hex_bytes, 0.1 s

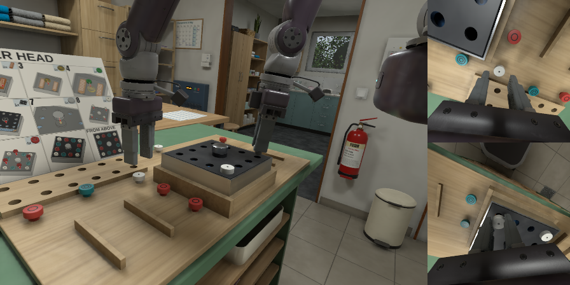R 119 151 528, -10 100 0, -2 0 -100, 23. L -143 186 487, 0 100 1, -42 1 -91, 37. Base. Camera 262, 3 28 96, 100 -9 0

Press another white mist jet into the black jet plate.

803800819800800800DD78048098938008008009AE800800800
